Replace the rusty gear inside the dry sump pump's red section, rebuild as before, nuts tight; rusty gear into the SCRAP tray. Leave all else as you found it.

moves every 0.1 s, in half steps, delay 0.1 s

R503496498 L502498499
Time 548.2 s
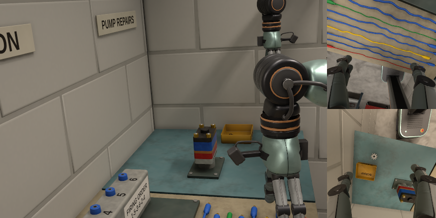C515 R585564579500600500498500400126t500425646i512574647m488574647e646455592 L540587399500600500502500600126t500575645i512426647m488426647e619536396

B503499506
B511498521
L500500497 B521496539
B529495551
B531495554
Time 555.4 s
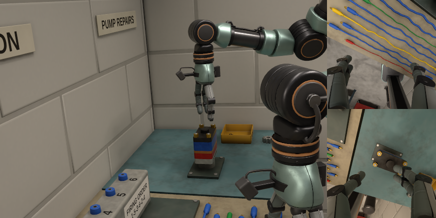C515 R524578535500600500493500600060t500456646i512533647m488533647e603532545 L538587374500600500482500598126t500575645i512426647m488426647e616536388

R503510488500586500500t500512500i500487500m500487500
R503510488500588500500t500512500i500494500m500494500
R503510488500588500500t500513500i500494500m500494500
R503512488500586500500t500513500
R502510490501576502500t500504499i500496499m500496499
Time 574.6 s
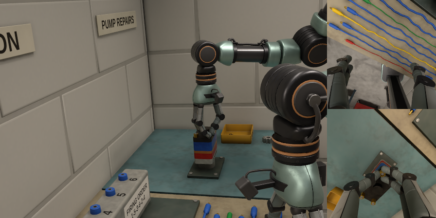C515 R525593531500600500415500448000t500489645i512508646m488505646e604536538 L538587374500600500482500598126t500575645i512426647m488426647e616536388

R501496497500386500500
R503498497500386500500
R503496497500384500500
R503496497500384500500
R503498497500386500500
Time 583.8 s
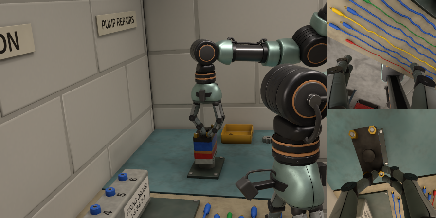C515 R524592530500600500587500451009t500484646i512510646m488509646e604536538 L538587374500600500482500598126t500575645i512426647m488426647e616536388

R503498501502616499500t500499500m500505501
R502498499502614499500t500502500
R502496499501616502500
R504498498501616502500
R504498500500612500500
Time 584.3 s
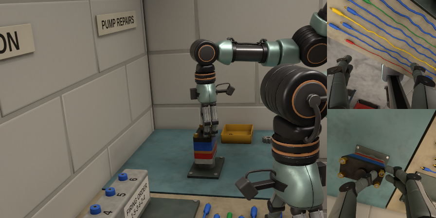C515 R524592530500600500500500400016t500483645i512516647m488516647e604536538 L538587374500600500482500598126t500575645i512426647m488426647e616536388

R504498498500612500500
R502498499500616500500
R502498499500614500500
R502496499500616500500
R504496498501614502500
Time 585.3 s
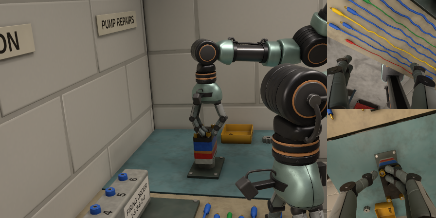C515 R525592530500600500415500552016t500483645i512516647m488516647e604536538 L538587374500600500482500598126t500575645i512426647m488426647e616536388

R502498499500616500500
R502498499501612502500
R502498499501614502500
R502498499500614500500
R502498499500600500500
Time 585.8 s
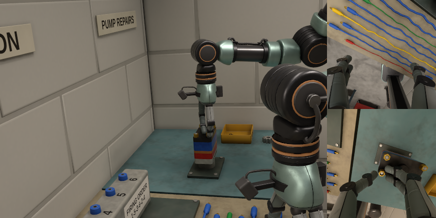C515 R524592530500600500505500600016t500483645i512516647m488516647e604536538 L538587374500600500482500598126t500575645i512426647m488426647e616536388

R500498500500588500500
R502498499500558500500
R502500499500530500500
hold
R502498499500502500500
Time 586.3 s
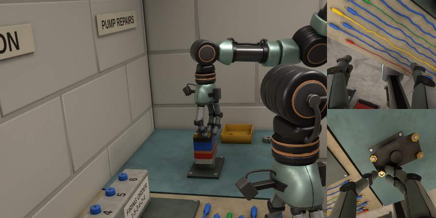C515 R524592530500600500565500576016t500483645i512516647m488516647e604536538 L538587374500600500482500598126t500575645i512426647m488426647e616536388

hold
hold
Rt500503500i500496500m500496500
Rt500504500i500495500m500495500
Ri500495500m500495500
Rt500504501i500495500m500495500
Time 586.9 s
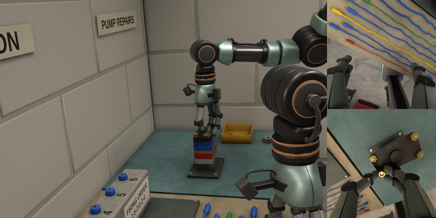C515 R524592530500600500565500576010t500486645i512512647m488513647e604536538 L538587374500600500482500598126t500575645i512426647m488426647e616536388

R502498499500498500500t500499500i500495500m500495500
R502498499500490500500i500495500m500494500
R504498500500462500500t500502499i500499499m500499499
R504498498500432500500t500507498i500497498m500498498
R504498498500408500500t500510497i500495497m500496497
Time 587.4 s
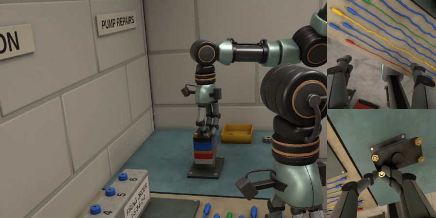C515 R524592530500600500549500587005t500486645i512509647m488507646e604536538 L538587374500600500482500598126t500575645i512426647m488426647e616536388

R504498498500394500500t500510496i500493497m500495498
R504496500500388500500t500510496i500492497m500494498
R503496501500388500500t500510496i500491497m500494498
R503496501498388501500t500511495i500490496m500493497
R503496501498388501500t500512495
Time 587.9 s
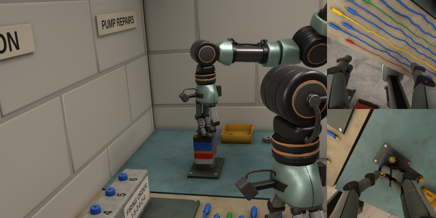C515 R525592530501600500454500589001t500489645i512508646m488506646e604536538 L538587374500600500482500598126t500575645i512426647m488426647e616536388

R503496501500386500500t500511496i500491496m500494498
R503496501501384502500t500512495i500490496
R502496499500386500500m500494497
R502498499500386500500
R500498500500386500500i500490495
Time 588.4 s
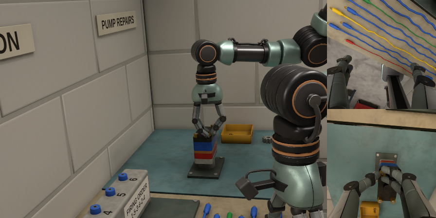C515 R525592530500600500400500504000t500489645i512508646m488506646e604536538 L538587374500600500482500598126t500575645i512426647m488426647e616536388

R502496499500386500500
R501496497500388500500
R501498497500384500500t500511495i500492496m500495498
R501496497499384498500t500512494i500491496m500494498
R501496497499386498500
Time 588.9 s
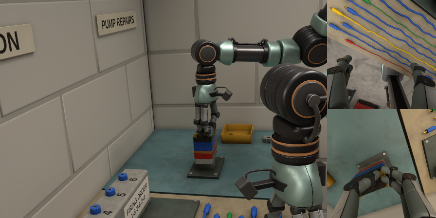C515 R524592531500600500447500415000t500489645i512507646m488506645e604536538 L538587374500600500482500598126t500575645i512426647m488426647e616536388

R503496497500386500500
R503494497498386501500
R503494497500398500500
R503494497500416500500
R505494496500450500500
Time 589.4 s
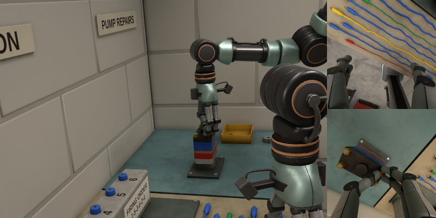C515 R524591531500600500542500409000t500489645i512507646m488506646e604536538 L538587374500600500482500598126t500575645i512426647m488426647e616536388

R504496498500482500500
hold
hold
R504486498t500508496i500494497m500496498
R506476498500502500500t500509496i500493497m500495498
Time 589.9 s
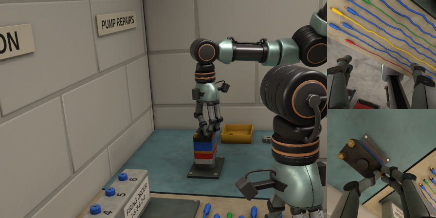C515 R524591530500600500555500417000t500489645i512507646m488506646e604536538 L538587374500600500482500598126t500575645i512426647m488426647e616536388

R515478494500510500500t500508496i500494497m500496498
R528490488500520500500t500508497i500493497
R542514482500534500500
R555540476500546500500
R570560470500558500500
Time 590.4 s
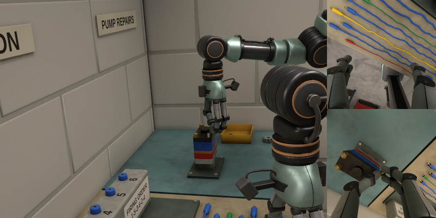C515 R531590527500600500538500408001t500490645i512508646m488507646e608537539 L538587374500600500482500598126t500575645i512426647m488426647e616536388

R581568465500568500500
R582568462500568500500
R574566465500564500500
R561566474500550500500
R544566481500538500500
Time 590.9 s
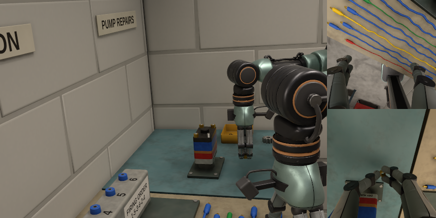C515 R551609518500600500480500402001t500490645i512508646m488507646e627543533 L538587374500600500482500598126t500575645i512426647m488426647e616536388

R524558490500520500500
R512550497500508500500
R503534501
R500520500
R502508499
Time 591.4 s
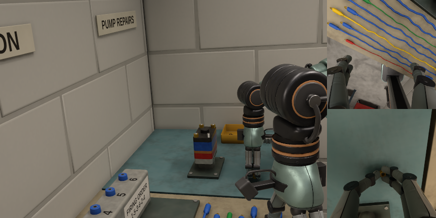C515 R555623517501600500467500406001t500490645i512508646m488507646e632545528 L538587374500600500482500598126t500575645i512426647m488426647e616536388

hold
hold
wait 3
R501498502
R499498503
hold
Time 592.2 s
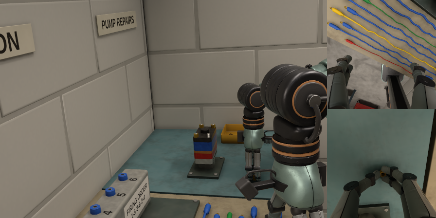C515 R555623517500600500467500405001t500490645i512508646m488507646e631545528 L538587374500600500482500598126t500575645i512426647m488426647e616536388

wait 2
Rt500504498i500497499m500498499
Rt500501500i500499500m500499500
Rt500498500i500501500m500501500
R502494499t500497500i500503500m500503500
R502484499t500496500i500504500m500504500
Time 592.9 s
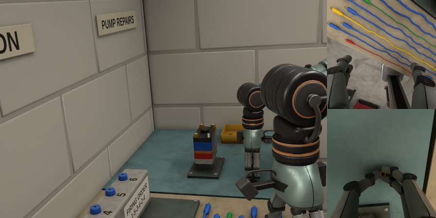C515 R555623517500600500467500405003t500488645i512509647m488507646e631545528 L538587374500600500482500598126t500575645i512426647m488426647e616536388

R503472501500502500500t500495500i500506500m500508500
R501460502500514500500
R494452502500530500500t500499500
R487456506500552500500
R482462508500574500500
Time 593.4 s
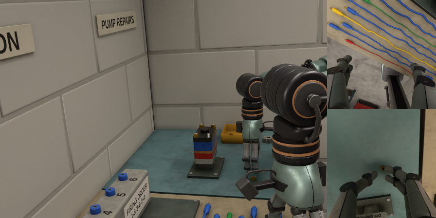C515 R554615517500600500457500410016t500483645i512515647m488515646e632544530 L538587374500600500482500598126t500575645i512426647m488426647e616536388

R475458509500594500500
R474456509500604500500
R472452512500612500500
R474452511500610500500
R473452514500612500500
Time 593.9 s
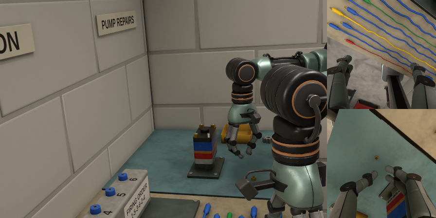C515 R547604520500600500404500473016t500483645i512516647m488516646e626543534 L538587374500600500482500598126t500575645i512426647m488426647e616536388

R472452512500612500500
R474454511500610500500
R474454509500612500500
R471454513502614499500
R469460514502614499500
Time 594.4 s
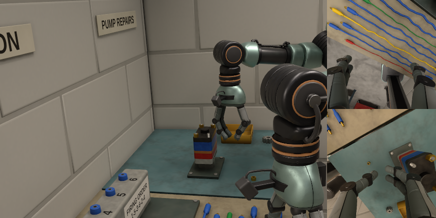C515 R539592523500600500429500570016t500483645i512516647m488516646e618540539 L538587374500600500482500598126t500575645i512426647m488426647e616536388

R463468516501618502500
R459476516501618502500
R453486518500618500500
R450492520500618500500
R450496520501614502500
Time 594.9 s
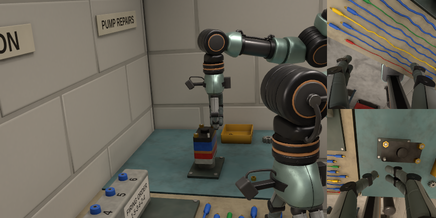C515 R529585527500600500527500596016t500483645i512516647m488516646e607537540 L538587374500600500482500598126t500575645i512426647m488426647e616536388

R452498521501610502500
R461500517500594500500
R471502513500572500500
R483516507501546502500
R493532503503524501500
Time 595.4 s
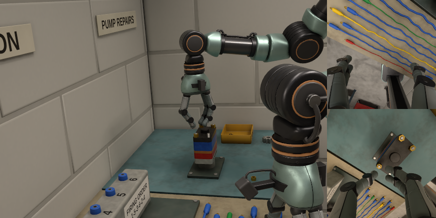C515 R516585532501600499593500536016t500483645i512516647m488516646e596532538 L538587374500600500482500598126t500575645i512426647m488426647e616536388

R498536501502510499500
R499526498
R502514499501500502500
hold
hold
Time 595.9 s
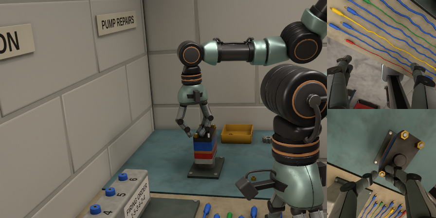C515 R515593533500600500597500525016t500483645i512516647m488516646e595533535 L538587374500600500482500598126t500575645i512426647m488426647e616536388

hold
hold
R502498499t500505500i500495500m500496500
hold
Rt500505500i500495500m500496500
R504498498500498500500t500499500i500495500m500496500
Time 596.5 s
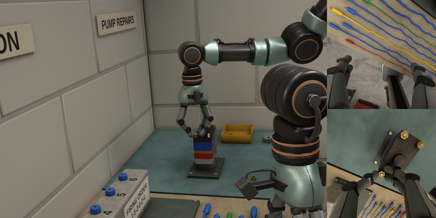C515 R515593533500600500597500525010t500486646i512513647m488514646e595533535 L538587374500600500482500598126t500575645i512426647m488426647e616536388

Rt500499500i500495500m500496500
R504498500500496500500i500495500m500496500
Ri500495500m500496500
R502498499498496501500m500495500
R502500499500490500500t500504499i500498499m500499500
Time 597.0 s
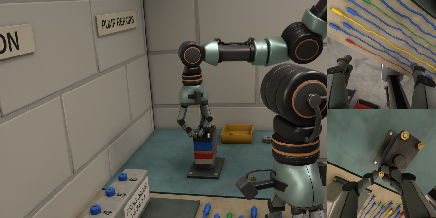C515 R515593533500600500596500528005t500485646i512506647m488508647e595533535 L538587374500600500482500598126t500575645i512426647m488426647e616536388

R502500499500480500500t500511496i500494497m500495498
R502500499500470500500t500517493i500489495m500491495
R502498499500458500500t500517491i500487493m500489494
R504498498500442500500t500517492i500487494m500488495
R504498498500426500500m500489495
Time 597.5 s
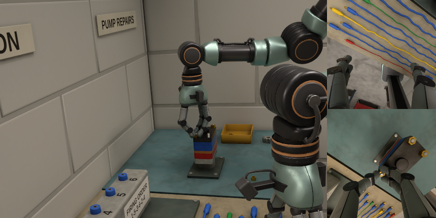C515 R515593533500600500587500549000t500488645i512505646m488506646e595533535 L538587374500600500482500598126t500575645i512426647m488426647e616536388

R504496500500408500500
R504498500500394500500
R504498500500392500500
R504498500500386500500
R504498500500386500500
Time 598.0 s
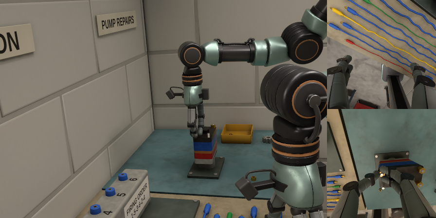C515 R515593533500600500521500598000t500488645i512504646m488505646e595533535 L538587374500600500482500598126t500575645i512426647m488426647e616536388

R504498500500390500500
R503498501500386500500
R503498501499388498500
R503498501499386498500
R503498501500388500500
